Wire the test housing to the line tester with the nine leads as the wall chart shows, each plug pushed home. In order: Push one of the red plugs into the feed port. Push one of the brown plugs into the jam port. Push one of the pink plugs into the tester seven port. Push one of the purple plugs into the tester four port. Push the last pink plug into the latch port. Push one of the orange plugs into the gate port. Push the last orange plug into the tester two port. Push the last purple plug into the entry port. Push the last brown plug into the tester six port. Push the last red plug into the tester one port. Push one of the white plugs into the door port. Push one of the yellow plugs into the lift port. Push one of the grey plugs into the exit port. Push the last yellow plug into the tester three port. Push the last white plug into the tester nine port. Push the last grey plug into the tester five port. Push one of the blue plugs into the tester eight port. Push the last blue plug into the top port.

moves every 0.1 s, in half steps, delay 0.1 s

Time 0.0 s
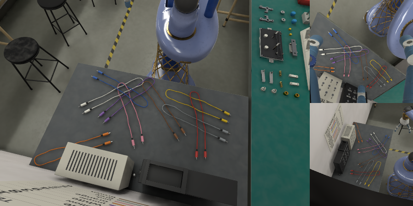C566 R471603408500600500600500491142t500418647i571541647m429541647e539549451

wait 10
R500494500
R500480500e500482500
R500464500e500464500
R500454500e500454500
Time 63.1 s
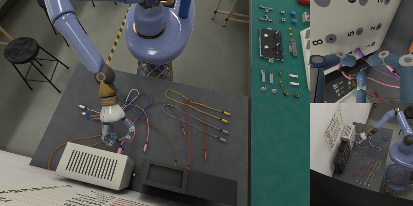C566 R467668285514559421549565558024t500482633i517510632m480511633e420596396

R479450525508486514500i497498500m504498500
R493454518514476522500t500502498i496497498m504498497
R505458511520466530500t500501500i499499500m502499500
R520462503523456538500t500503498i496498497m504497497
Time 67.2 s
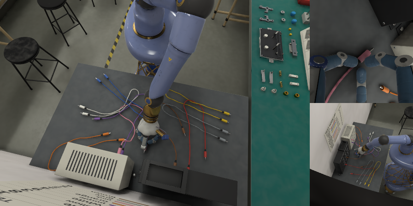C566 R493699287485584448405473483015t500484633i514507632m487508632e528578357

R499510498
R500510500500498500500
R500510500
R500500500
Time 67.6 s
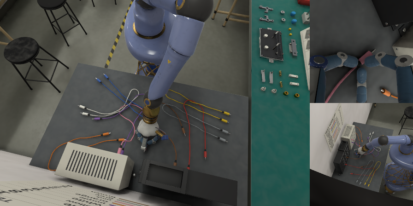C566 R493700287486584447406473481015t500485632i514507632m487508632e528580356

hold
Rm499499501
hold
hold
hold
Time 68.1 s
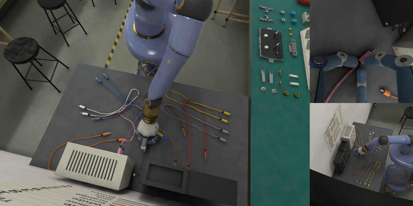C566 R493700287486584448406473481015t500484633i514507632m487508633e527579356

R500502500t500505500i496498500m504497500
R500504500
Rt500505500i496498500m504497500
R500506500t500499500i501500500m504497500
Ri501500500m504497500
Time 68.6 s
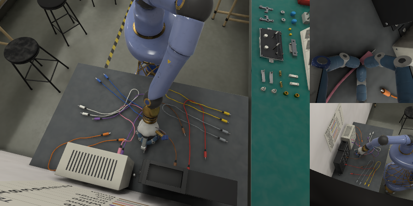C566 R493700287486584447406473481008t500488633i512507633m491505633e527580356

R500506500500500500500m505497500
R500498500t500502499i498498499m502499498
R502492499t500505498i495497497m504498496
R500484497502500499500i494497497
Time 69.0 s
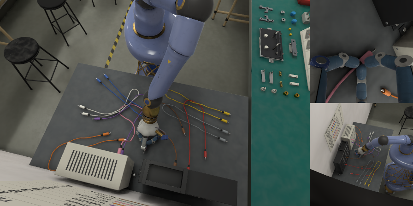C566 R493700287487584447406473481007t500487633i513507632m494504633e528580356

R500480500i497498499m503497497
R498486501502500499500i497499499m504496496
R500496500t500504498i498499500
Rm505495496
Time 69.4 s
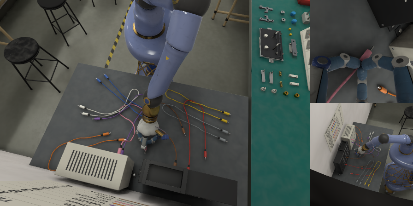C566 R493697287487585448405474481003t500489632i508504630m494506633e524576357

hold
hold
R500482500501500502500t500505497i497498498m507494494
R500464500t500509494i493496495m511492490
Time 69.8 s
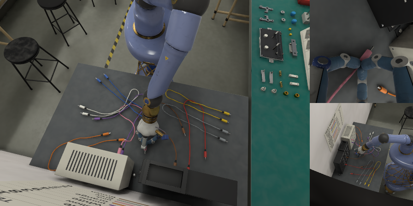C566 R493697287487585448405474481003t500489632i508504630m494506633e524576357

R500448500i492496494
R500438500t500510494i492496494m512491489
R502434499i492496494m513490488
R500434500t500510493i491496494
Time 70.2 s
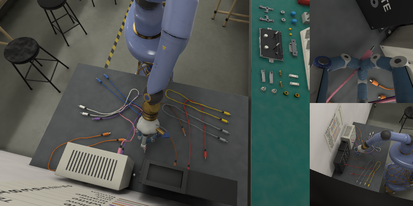C566 R493687287487585449406473481001t500491632i506503629m494506633e519567362

R500434500
R502432499t500511493i490495493m514489487
R500432497t500512492i489495492m516488485
R503436498t500511493i490495493m515489487
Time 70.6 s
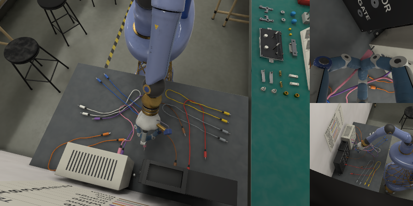C566 R493672287486585449406473481001t500491632i506503629m494507633e510556370

R513442498i491495493m514489487
R526450498500500500500
R545464497i490495493e504488519
R562476497498502501500e522494513
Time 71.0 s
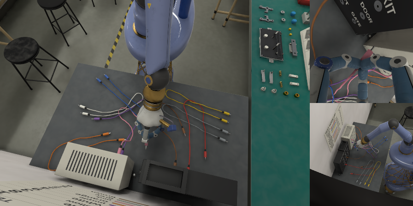C566 R496660287486585449406473481000t500491633i506503630m494507634e504550377

R581488495
R595498495497502500500
R602504495497504500500
R605504495
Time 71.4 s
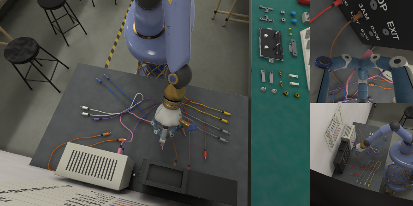C566 R512657286485584448405473483000t500491633i506503630m494507634e511550378

R601508493497502502500
R592512490496502501500
R581518485497502500500
R565526480497502500500
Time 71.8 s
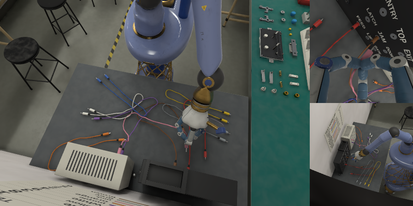C566 R534658284483583446405471485000t500491633i506503630m494507634e524555377

R536538471
R510548466t500511492i489495492m515488486
R494552465t500513490i488494490m517487483
R491550467t500514489i486493488m518486481e503540463
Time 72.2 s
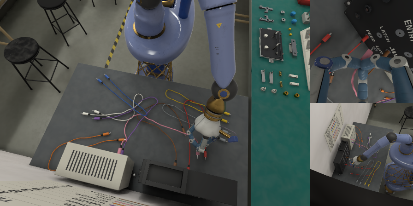C566 R542666278483582446405471487000t500491633i506503630m494507634e532564371

R491540474m519486481
R493526483t500515489
R497514492t500513490i487493490m517486483
Rt500511492i490495493m514488486
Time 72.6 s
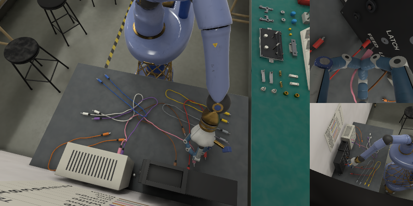C566 R541675272483582446405471487000t500492633i506503630m494507634e532571364

R500500500m515488486
hold
R498498497500504500500
R493494483503514500500
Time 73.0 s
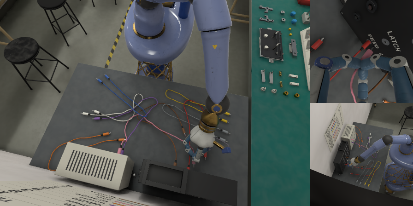C566 R541676272483582445405471487000t500492633i506503630m494507634e532571364

R488490469504524499500
R488492474502518499500
R495498486
R497498492500502500500
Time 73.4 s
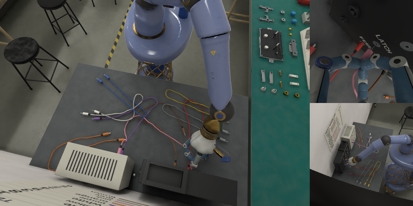C566 R539674267477583449404472497000t500492633i506503630m494507634e531575361

R499498491
R499500491
R498500494
R499500496t500512491i489494491m516487485
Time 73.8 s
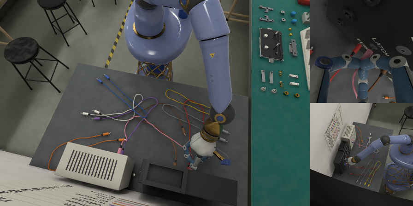C566 R538674266476583450404472498000t500492633i506503630m494507634e530576360

Rt500513490i487493490m517487483
Rt500514489i486493488m519486481
Rt500515488i485492487m519485480
hold
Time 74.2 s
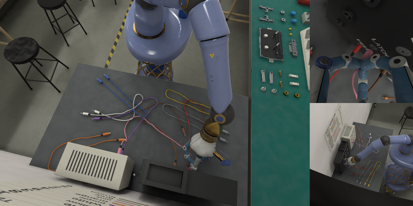C566 R538674265476583450404472498000t500492633i506503630m494507634e530576360

R499500496498498501500
R499500498486494505500
R498502501475490510500
R498504504471486511500
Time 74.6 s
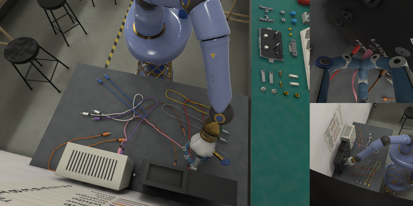C566 R538674265476581446405470498000t500492633i506503630m494507634e532576361

R497502500471486511500
R498496494480492507500e575534542
R498494487
R494496482e502510496
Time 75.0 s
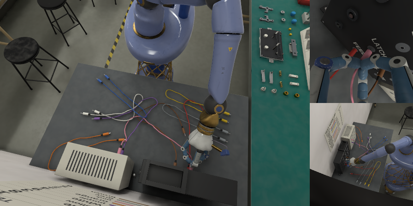C566 R538674264476567430407463495000t500491633i506503630m494507635e550581371

R493498480e497510492
hold
hold
hold
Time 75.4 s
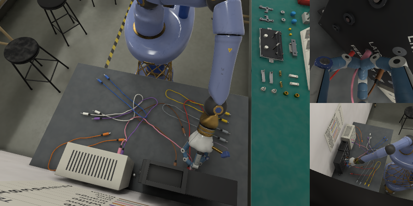C566 R538674263476567430407463496000t500491633i506503630m494507635e550582370

hold
hold
R495500494
R498500497t500509492i492496492m513490486
R497500500t500496498i504503499m499498494
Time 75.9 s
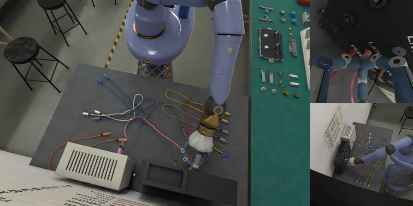C566 R538674263476567430407463496000t500491633i506503630m494506635e550582371

R497500500t500488500i512508502m488504498e508504504
R500496503t500486501i513509503m486505499e510502507
R503492508t500489501e507496510
R504490509t500496500i505503501m495503501e507494512
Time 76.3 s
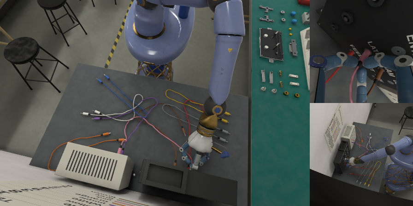C566 R537674263476567430407463496019t500481633i514508631m486508632e552582371

R505486514
R508478524t500501500
R509470533t500506500i498499500m502499500
R511458542i496498500m504497500
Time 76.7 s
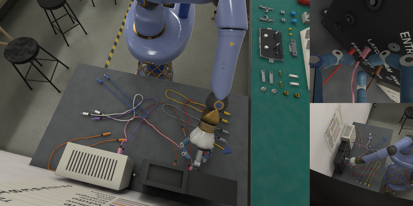C566 R539671266476567430407463496029t500477633i519511632m481511633e553580375

R509448543501498502500t500505500m504497500
R497444544503492500500t500503500i496497500m504497500
R478442541503484500500t500501498i498498498m503499498
R455444537504474499500t500506496i492495495m508496495
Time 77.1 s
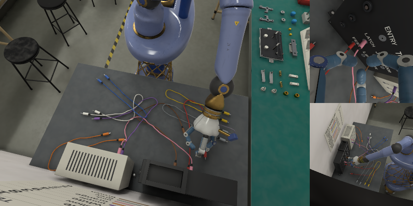C566 R540660275478567429407463493019t500483633i515509632m485508633e552569385

R435446533506464498500t500501499i498499499m502499499
R410454526509452499500t500504498i494497497m506497497
R392460522509444499500t500498502i503502503m497502503e347424483
R384464518509438499500t500498502e353446481
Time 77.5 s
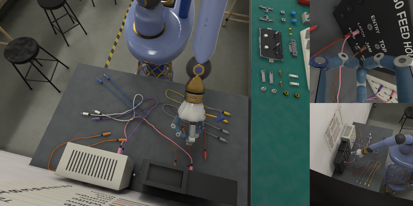C566 R527649282497570429413464468009t500487631i511506630m490506630e535553389

R381470520510436500500m496502503
R374480520511436502500
R371490520511434505500
R373498519511436505500
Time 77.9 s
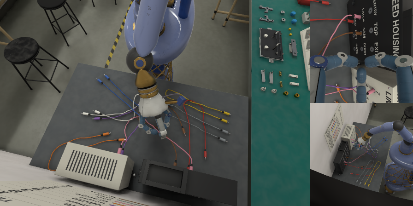C566 R503643287527574439437466430015t500485632i513508632m487508633e510546384

R373504519510436503500
R373512519508436504500
R374520518506436505500
R376528516505436506500
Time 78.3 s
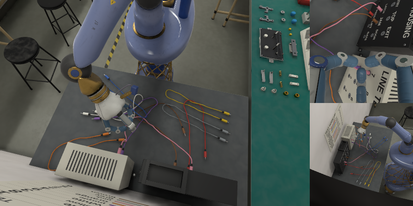C566 R477644292547580462478469408015t500485633i514508632m487508633e495555369

R381534517503440508500
R395542515502446506500
R414550511501456504500
R433560507501466504500
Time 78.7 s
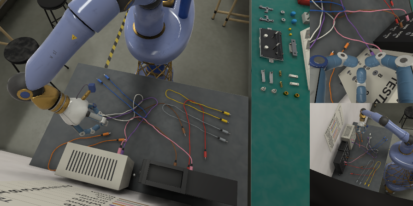C566 R453651296554583488522473406015t500485633i514508632m487508633e476573356

R454566504498476504500
R474574502498488504500
R489578498498496501500
R496582495
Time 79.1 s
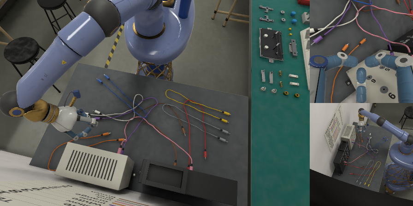C566 R442665298553585499540474412015t500485633i514508632m487508633e466588352

R496580495
R499580496
R499578496
R499568496
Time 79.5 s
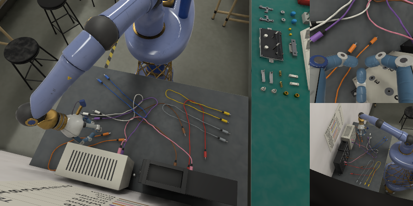C566 R442683297553585499541474412015t500485633i514508632m487508633e463600349

R499552498
R500528500
hold
hold
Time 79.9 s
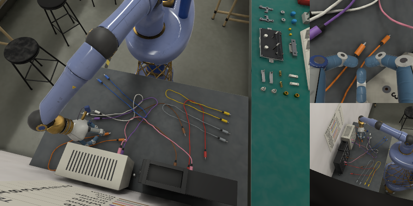C566 R442694296553585499541474412015t500485633i514508632m487508633e462607348

hold
hold
R500500500
R501504502
R504508505497500500500
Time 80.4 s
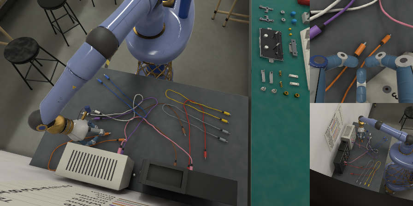C566 R442694296553585499540473412015t500485633i514508632m487508633e462607348

R506508505496498498500
R505508504496498498500
R504510505
R504510505497500500500
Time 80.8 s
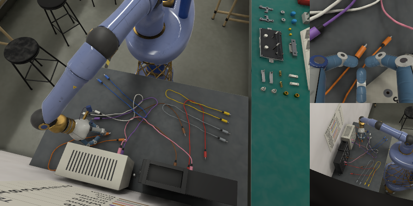C566 R442696297554584497541471414015t500485633i514508632m487508633e462607348

R504510502
R502510503497498500500
R502510503
R501510502
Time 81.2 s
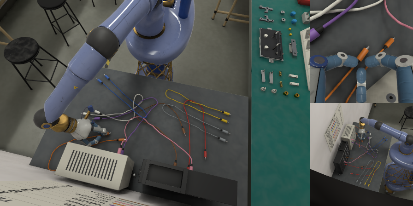C566 R443698298554584496541469414015t500485633i514508632m487508633e462607348

R500510500
R499510498
R500508500
R500500500
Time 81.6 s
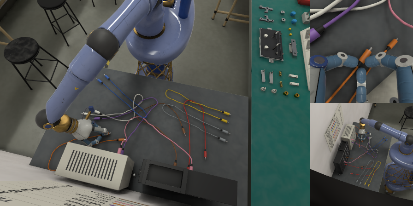C566 R443700298554584496542469414015t500485632i514508632m487508633e462608348

hold
Rt500499501
hold
Rt500499501
hold
Rt500504500i497498500m503498500
R500502500t500505500i496498500m504497500
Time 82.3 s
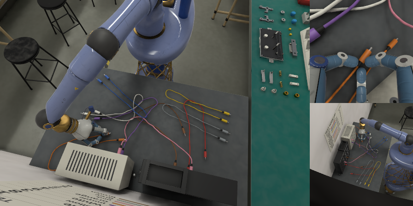C566 R443700298554584496542469414015t500485633i514508632m487508633e462608348

R500504500t500505500i496498500m504497500
R500504500t500505500i496498500m505497500
Rt500502500i500500501m505498500
Rt500502499i497498499m503498498
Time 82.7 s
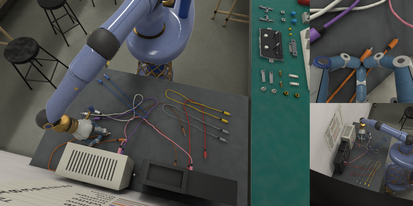C566 R443700298554584496542469414007t500490633i511507633m490505634e462608348

Rt500504496i494496496m506496495
R502498499503500500500
R502490499504500502500t500505497
R502482499507500502500i496498498
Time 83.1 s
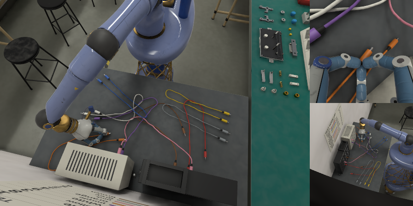C566 R443700298554584497542470414004t500490633i509505631m492505633e462609348

R500480500507500502500
Ri499500500m504496497
Ri498499499m505496496
hold
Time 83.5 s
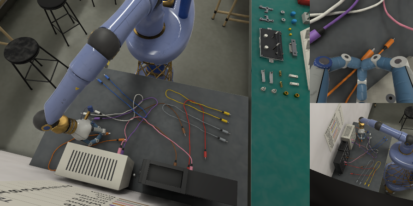C566 R443697298553585500542474413002t500491633i506504630m492506633e463607347

hold
R500482500t500505497i496498498m506495495
R500462500t500508494i493496495m510492491
R501446502t500509494i492495495m511492491
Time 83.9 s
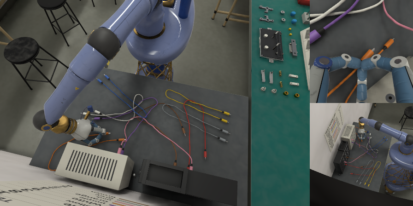C566 R443695298553585500542474413001t500491633i506504630m492506633e464605348

R501436502i492495494m512492490
R500432500t500510493i491495493m513491489
R500432500
R500432500
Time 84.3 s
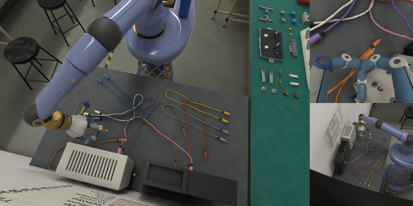C566 R443683298553585499542473413001t500491633i506503630m492506633e466598348

R500432500
R501432502
R501434502t500511492i490494492
R507442500500506497500
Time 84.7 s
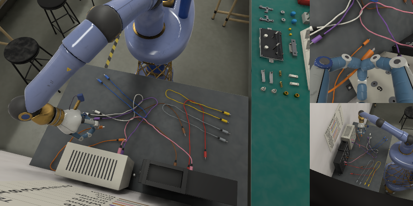C566 R443668298552585499542474413001t500491633i506503630m492506633e467590351

R514450499501512494500
R526462498500522490500m514490488
R538474497499530486500
R549486496497538482500
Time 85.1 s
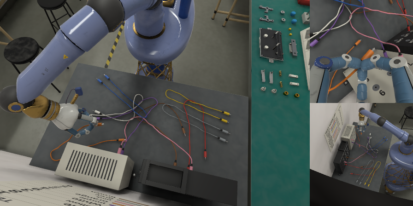C566 R447657298555583494532472410000t500492633i506503630m493506633e470582353

R558496495496544481500
R562502494494548482500t500512491i489493491m515489486
R564504493494550485500t500513490i487492489m517488484
R567504493493552488500t500515488i485492487m518487482
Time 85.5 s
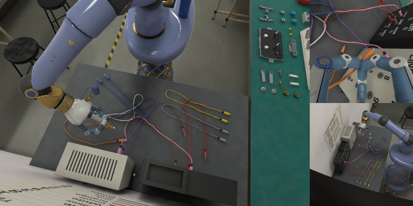C566 R459656296561574472498466406000t500492633i506503630m493506633e477571357

R570502494493552490500
R571502495495554494500
R571504495498554497500
R572504494500554500500
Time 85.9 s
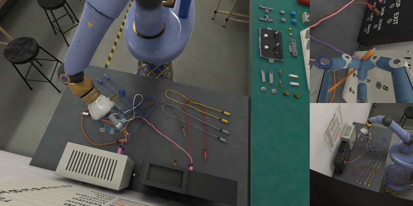C566 R473656293550567446459463417000t500492633i506503630m493506633e488559365

R573504491502554503500
R573504491505554504500
R573504491509554506500
R570506491514554505500
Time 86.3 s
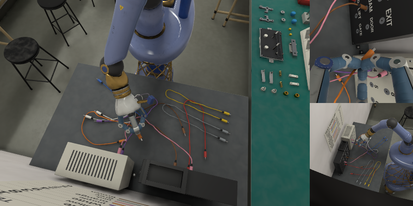C566 R490658291521569431427464442000t500492633i506503630m493506633e506550377

R569506489515552504500
R568510485516550501500i485491487
R565514484516548501500
R553524481513540501500
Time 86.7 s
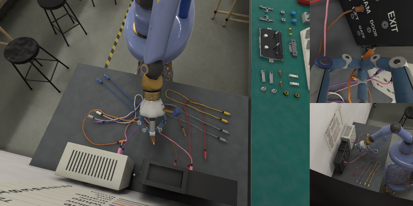C566 R502660289497576435411468466000t500492633i506503630m493506633e517550380

R542532477512532499500m518487482
R527546473509524499500t500513490i487492489m516488485
R513556473504516499500t500512491i488493490m515489486
R502566472i489494491m514489487
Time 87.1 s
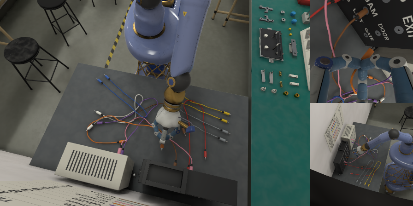C566 R511669285482582446405472488000t500492633i506503631m493506633e529560373

R494568472500502500500t500513490i487493489m516488485
R489564471t500514489i486492487m517488483
R490556473t500515489i485491487m518487482
R492544479
